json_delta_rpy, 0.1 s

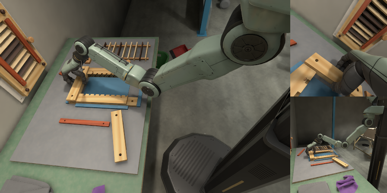R 755 228 57, 1 1 -100, 82 57 2, 44, tips 19 23 148, 31 87 150, 8 87 150, -13 51 67. Base. Camera 16 401 746, 44 -38 -81, -74 -66 -10

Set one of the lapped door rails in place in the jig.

{"arm": {"position": {"x": 0.3, "y": 0.2, "z": -2.9}, "grip": 0.25}}
